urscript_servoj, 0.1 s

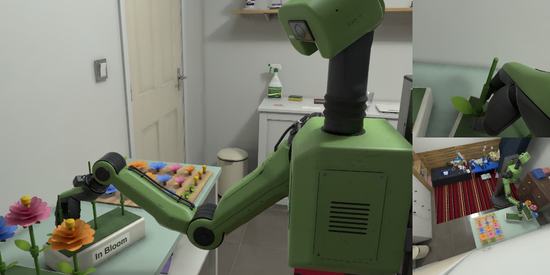R joints 42 2 84 -82 34, 715 -156 115, 18 31 -93, 89 -46 2, 14, tips 15 27 124, 15 67 126, 6 43 72, -10 41 64. Torso joints 595. Base. Camera 170 621 643, 19 -93 -30, -98 -20 -1
servoj([0.7305, 0.0276, 1.4591, -1.4310, 0.5892])
rq_move(219)
set_thumb([0.015, 0.027, 0.124])
set_index([0.015, 0.067, 0.126])
set_middle([0.006, 0.043, 0.072])
set_ring([-0.010, 0.041, 0.064])
set_torso([0.595])
set_base([0.000, 0.000, 0.0000])

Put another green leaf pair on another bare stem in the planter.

servoj([0.7340, 0.0272, 1.4624, -1.4378, 0.5890])
rq_move(220)
set_middle([0.006, 0.043, 0.074])
set_ring([-0.010, 0.040, 0.066])
set_base([0.000, 0.000, 0.0002])
